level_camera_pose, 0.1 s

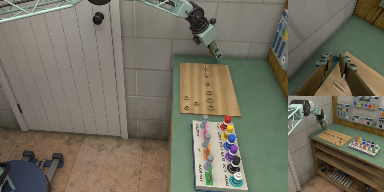R 402 758 1266, 53 81 24, 41 0 -91, 22. Camera 821, 0 64 77, 100 0 0
R601690567553581524541500409022

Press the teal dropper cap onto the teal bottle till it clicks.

R600679563552582524541500409000
